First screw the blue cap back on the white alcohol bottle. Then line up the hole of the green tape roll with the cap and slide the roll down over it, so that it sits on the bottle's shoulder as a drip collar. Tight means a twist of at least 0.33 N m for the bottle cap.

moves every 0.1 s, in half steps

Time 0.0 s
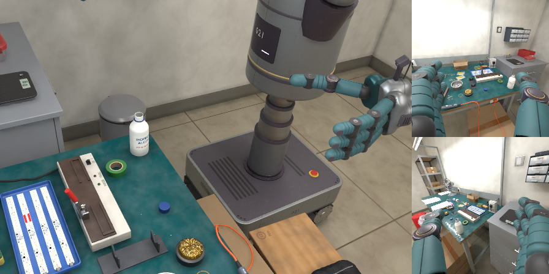C539 R436629596472507404405509529202t500381732i537616735m500616735r463616735e477517710 L579632448402506480480498598202t500620732i537383734m500383734r463383734e667516480

R501498502 L501496502t500499500i500501500m500501500r500501500
R505502497t500506500i500494500m500494500r500494500 L491502502503502495500t500494500i500506500m500506500r500506500
R511510490t500511500i500489500m500489500r500489500 L475510500512504486500t500488500i500512500m500512500r500512500
R515520481502498500500t500511500i500489500m500489500r500489500 L457518499518506480500t500489500i500512500m500512500r500512500
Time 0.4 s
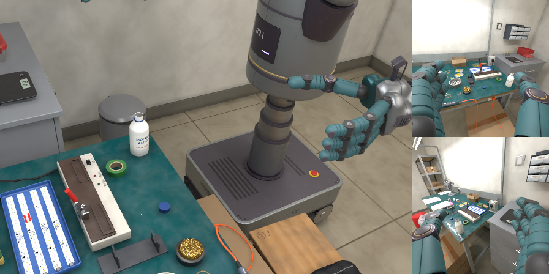C539 R437630594472508404404508528190t500389733i537608735m500608735r463608735e477518710 L576634447402512483482493598190t500611732i537393735m500393735r463393735e665514480

R518528476504498501500t500509499i500489499m500489499r500489499 L447522499521506474500t500490500i500511500m500511500r500511500
R521532472t500507499i500489499m500489499r500489499 L446524501523506475500t500493500i500511500m500511500r500511500
R526534469504500499500t500506500i500489500m500489500r500489500 L446524501523504475500t500494500i500511500m500511500r500511500
R529538468506498500500t500506500i500488500m500488500r500488500 L449524499523502475500t500494500i500511500m500511500r500511500
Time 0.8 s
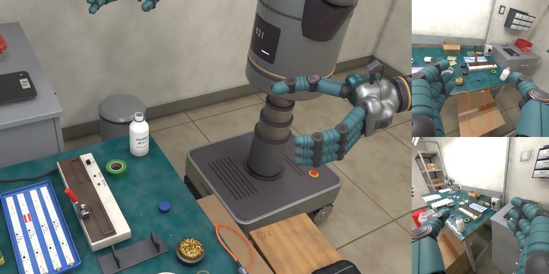C539 R441637588473510404404508528168t500398732i537594734m500594734r463594734e473524708 L565641447405530490484480597167t500602733i537406735m500406735r463406735e655506481

R529536468506498500500t500508500i500487500m500487500r500487500 L447524499523502475500t500493500i500511500m500511500r500511500
R527538468506498500500t500508500i500488500m500488500r500488500 L449524499522502477500t500492500i500511500m500511500r500511500
R527536468506498500500t500509499i500488500m500488500r500488500 L447526499522500479500t500491499i500511500m500511500r500511500
R527538466t500509499i500487500m500487500r500487500 L447526499524498479500t500491499i500512500m500512500r500512500
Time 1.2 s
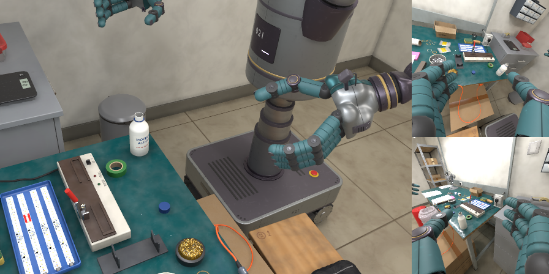C539 R446646581475513404404506526143t500407732i537579734m500579734r463579734e469530704 L554647447411545498481466592144t500593732i537420735m500420735r463420735e646502482

R527538468506498500500t500510500i500488500m500488500r500488500 L447526499524498479500t500491499i500512500m500512500r500512500
R527538468506498500500t500511500i500488500m500488500r500488500 L447526499521496481500t500490500i500512500m500512500r500512500
R527536468506498500500t500512500i500488500m500488500r500488500 L447524499521494481500t500490500i500512500m500512500r500512500
R529538468506498500500t500512500i500488500m500488500r500488500 L446526501521492481500t500489500i500512500m500512500r500512500
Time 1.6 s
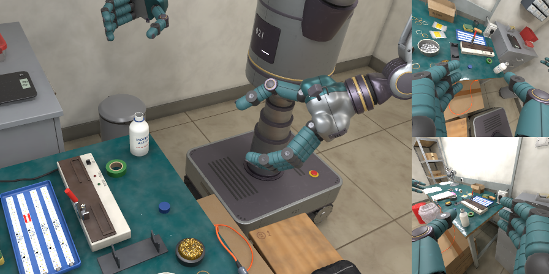C539 R451654573476516404403505526116t500419732i537564734m500564734r463564734e465537699 L543654447417556505474453584119t500582732i537435735m500435735r463435735e636501480

R529538468506498500500t500512500i500488500m500488500r500488500 L446526501519492482500t500488500i500512500m500512500r500512500
R527536468506498500500t500511500i500495500m500495500r500495500 L446526501519490482500t500488500i500512500m500512500r500512500
R527536466t500511500i500495500m500495500r500495500 L446526501517488482500t500489500i500512500m500512500r500512500
R527536468506498500500t500512500 L445526498517486482500t500488500i500512500m500512500r500512500
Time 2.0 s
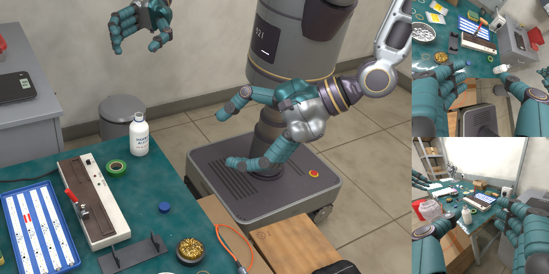C539 R456662566477518405403505525095t500432732i537555734m500555734r463555734e462545694 L532661447424564509462446575092t500569732i537449735m500449735r463449735e626502479

R527538468506498500500t500512500 L444528500515486481500t500488500i500512500m500512500r500512500
R527536468506498500500t500502500i500498500m500498500r500498500 L444526500515484481500t500488500i500512500m500512500r500512500
R527538466506498500500t500508499i500495499m500495499r500495499 L446526503513482481500t500488500i500506500m500506500r500506500
R529538468506498500500t500504500i500500501m500500501r500500501 L446526503511482480500t500488500i500505500m500505500r500505500
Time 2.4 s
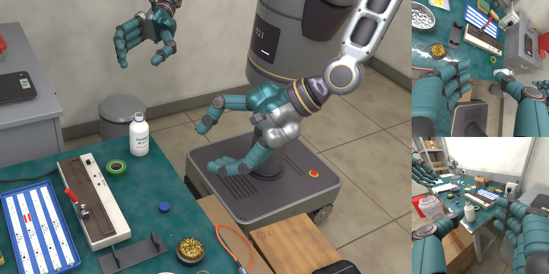C539 R461671559478522405403504523083t500441732i537552734m500552734r463552734e459552688 L522667447432573509447443563066t500555732i537461735m500461735r463461735e614504479

R529536468t500507499i500498500m500498500r500498500 L446524501509482480500t500488500
R527536468506498501500t500502500i500502500m500502500r500502500 L444526502510480478500t500488500
R527536468506498500500r500501500 L444526500508480475500t500498500i500502500m500502500r500502500
R525536465506498500500i500502500m500502500e493534463 L442526502508480475500t500492498i500505499m500505499r500505499
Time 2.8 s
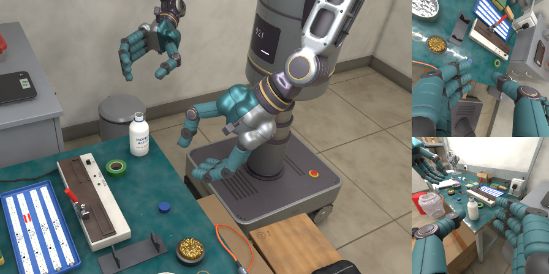C539 R466679552479524405403503522081t500444731i537553734m500553734r463553734e457560680 L511674447443582507432447551053t500545732i537463735m500463735r463463735e599504481

R525538467506498500500e494536466 L444528502506480475500t500496500i500501500m500501500r500501500
R523538467506498500500 L448530503505480472500t500494498i500502499m500502499r500502499
R521538464506498500500 L451534504503480470500t500489498i500504499m500504499r500504499
R520538462506498500500 L454538503502480469500t500500501i500499500m500499500r500499500
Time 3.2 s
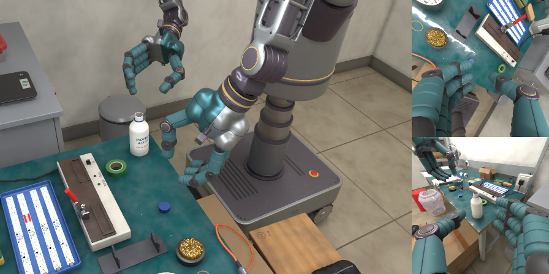C539 R470687544480527406402502521081t500444731i537554734m500554734r463553735e455568673 L501682447458590506417459537041t500537730i537467734m500467734r463467734e575506489

R514538462506498501500 L458542502502480469500t500501502i500497501m500497501r500497501
R510536461506498501500 L463546501500482467500t500504502
R506536460506498500500 L468550502501482465500
R504534460506498500500 L470554503501484465500
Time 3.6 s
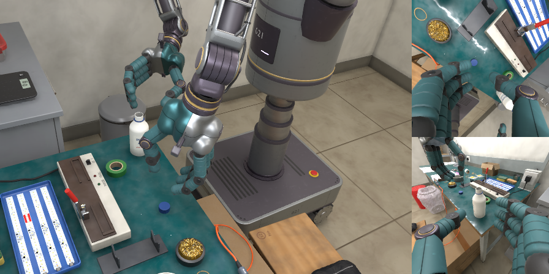C539 R472696535482530406402501519081t500444731i537554734m500554734r463553735e455574665 L495692447478597505406477525047t500539732i537464735m500464735r463464735e547516504

R502534459506498500500 L475556502501484465500
R497530462506500500500e503522464 L479558503496488466500
R496524466506500500500 L484562504491492471500
R496520474506500501500 L493560504488498481500
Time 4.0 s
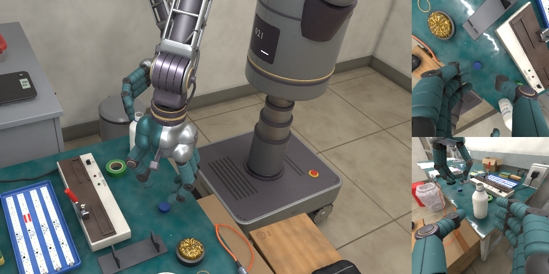C539 R471702528483533407402501518081t500444731i537554734m500554734r463553735e456579658 L491704447499600503402498517048t500539732i537464735m500464735r463464735e526536517

R499514479 L499552504
R501508486 L504532501
R501502494502500500500 L504512501
R500498500 L503500503
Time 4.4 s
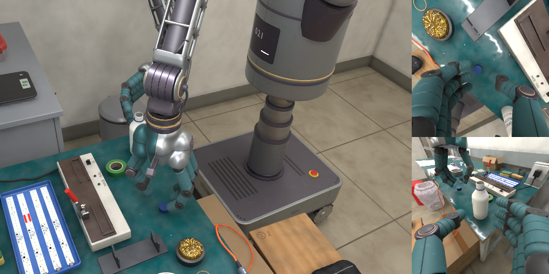C539 R470704525483534407402500518081t500444731i537554734m500554734r463553735e456580654 L491710447501600500402501518048t500539732i537464735m500464735r463464735e523544520

hold
hold
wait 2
R504494501 L504494501
L506492501
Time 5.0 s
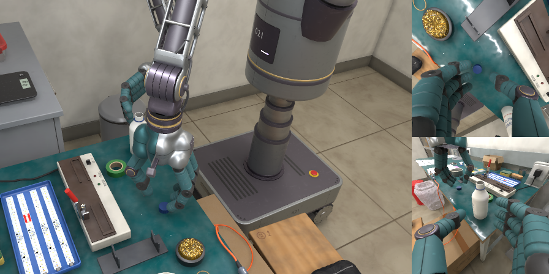C539 R470704525483534407402500518081t500444731i537554734m500554734r463553735e456580654 L491711447500600500402500518048t500539732i537464735m500464735r463464735e523543520

hold
R501496502
hold
hold
R497504481t500502500i500497500m500497500r500497500 L507510498t500499500i500501500m500501500r500501500
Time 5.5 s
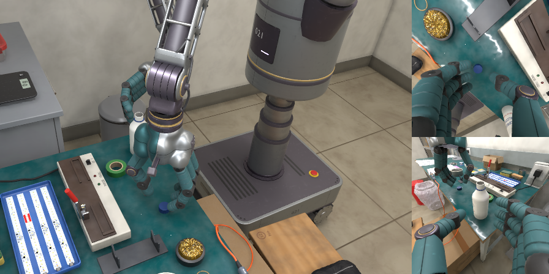C539 R471704525483534408402500518081t500444731i537554734m500554734r463553735e456579654 L492710447500600500402500518048t500539732i537464735m500464735r463464735e523543520

R493512461i500499500m500499500r500499500 L510524494t500496499i500502500m500502500r500502500
R493518445t500508499i500496499m500496499r500495499 L512534493502498500500t500498500
R493520445t500504500i500497500m500497500r500497500 L508532494t500496499i500502500m500502500r500502500
R494516451t500506500i500496500m500496500r500496500e509526463 L507526498t500499500i500501500m500501500r500501500
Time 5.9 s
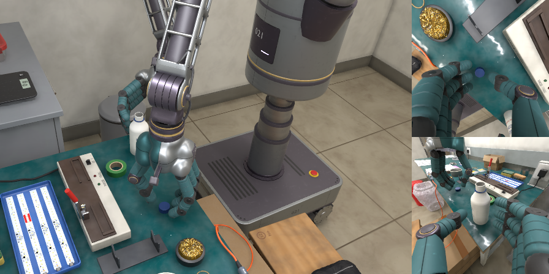C539 R469708516483533407402500518073t500449731i537550734m500550734r463550734e457584647 L493716446501600501401500517043t500537732i537465735m500465735r463465735e523548517

R496514460t500500501i500499501m500499501r500499501e508520467 L504522501
R497508470502502500500i500499500m500499500e507514473 L501516502498500501500t500501500
R500506477e505512481 L501512502
R499502487t500499500 L501504502
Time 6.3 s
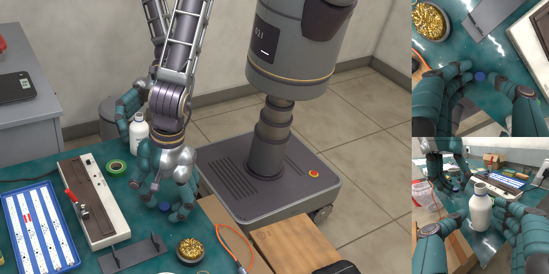C539 R468711509483534407402500518071t500449732i537549734m500549734r463549735e458587643 L493721446500600500401500517043t500537732i537466735m500466735r463466735e523551516

Rr500500499
Lr500499500
hold
Lm500499500
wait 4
Rt500505500i500495500m500495500r500496500 L502498500t500495500i500505500m500505500r500504500
R500498500 Lt500490500
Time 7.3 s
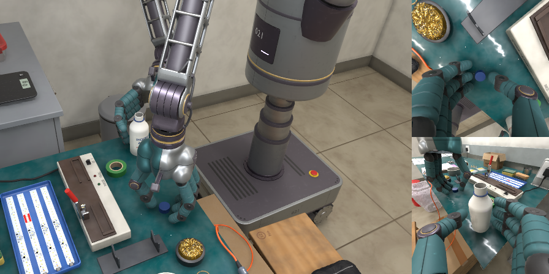C539 R467711508483534408402500518070t500449732i537548734m500548734r463548734e458587642 L494721446500600500401500517042t500537732i537467735m500466734r463466734e523551516

Rt500505500r500496500 L502496500t500496500i500505500r500504500
Rt500505500i500496500m500496500r500496500 Lt500496500i500505500m500505500r500504500
Rt500505500i500496500m500496500r500496500 Lt500496500i500505500m500505500r500504500
Rt500505500i500496500m500496500r500496500 Lt500496500r500504500
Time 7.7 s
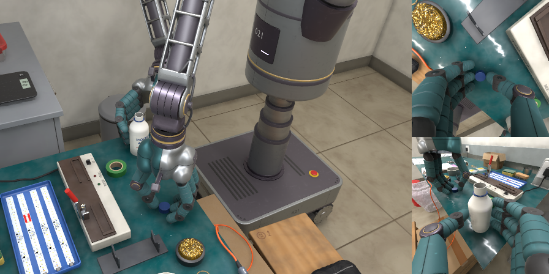C539 R467711508483534408402500518058t500455732i537542734m500542734r463543734e458587642 L494721446500600500401500517030t500531732i537473735m500473735r463472734e524551516

Rt500505500i500496500m500496500r500496500 Lt500497499i500501499m500501499r500501499
Rt500499500i500496500m500501500r500496500 Lt500491496i500504498m500505498r500503499
Rt500499500i500496500r500496500 Lt500485494i500507497m500509497r500506498
Ri500496500r500501500 L500492502t500487495i500506498
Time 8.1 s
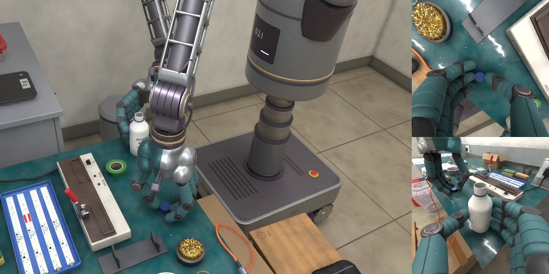C539 R467711508483534408402500519058t500456732i537538734m500542735r463539734e458587642 L494721446500600500401500517026t500527730i537478733m500472735r463475733e523551516

R501498502t500504499i500499500m500498500r500499500 L499464506t500488496i500505499m500511497r500505499
R501500502t500513497i500497499m500494499r500495499 L496430516500498500500t500490497m500514496
Rt500521494i500493498m500490498r500491498 L484404537500490500500t500492498
Rt500522493i500490497m500489497r500490497 L477400560500484500500t500493498m500512496
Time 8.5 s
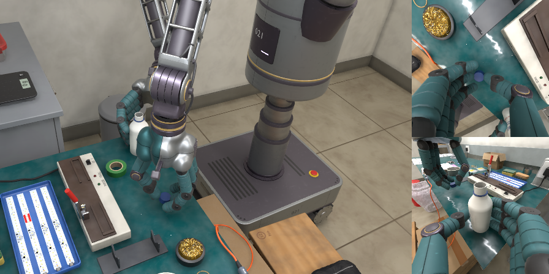C539 R467711508483534408402500518054t500459732i537537734m500541734r463539734e458588642 L492710449499600500401499515026t500524730i537482732m500470735r463480732e523541520

Ri500489497m500488497r500488497 L469402573500482498500t500495499i500499501m500511497r500499501e476438580
Rt500520494 L469404575501482496500t500496499i500498501m500510497r500498501
L466406576503482497500t500498500i500497501r500498501
R501498502 L468406577503482497500t500499500m500509498r500498501
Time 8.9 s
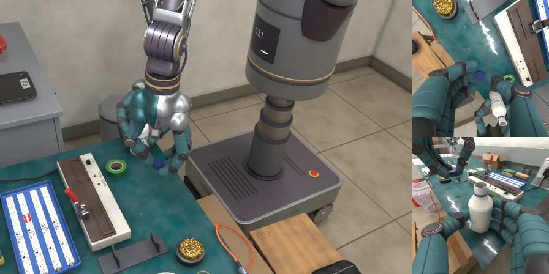C539 R467711508483534408402500518053t500460731i537537734m500541734r463539734e459588642 L486692463498600499400498502027t500525731i537481733m500470735r463479733e521525536

L467414582503482497500t500499500i500497501m500508498r500497501
L462426592503482497500t500499500m500507498
L458454603503482497500t500499500i500498501m500506498r500498500
L454476608502482499500t500499500r500498500
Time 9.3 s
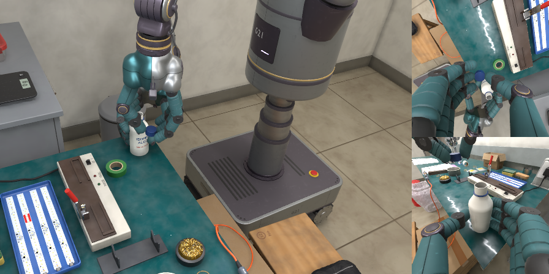C539 R467711508483534408402500518053t500460731i537537734m500541734r463539734e459588642 L479677480499600500401499489027t500527732i537478734m500472735r463476734e521514553

L453496612500482498500t500499499m500505498
L455504606500484498500i500499501m500504499e476520587
L462506592502486499500t500499499i500499500e478526571
L472504569502490499500t500496499m500505499e485522550
